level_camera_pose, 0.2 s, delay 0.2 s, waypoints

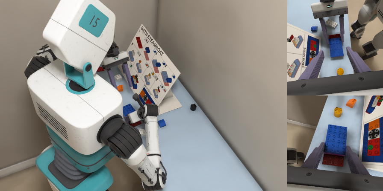R -22 1404 1130, -31 79 52, 85 -1 52, 63. L -71 1278 1211, 29 83 -48, -86 0 -52, 69. Base. Camera 1433, 2 74 67, 100 -2 0
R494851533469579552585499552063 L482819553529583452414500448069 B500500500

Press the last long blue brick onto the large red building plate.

R494853533469580551585500552073 L483820553529583452414500448069
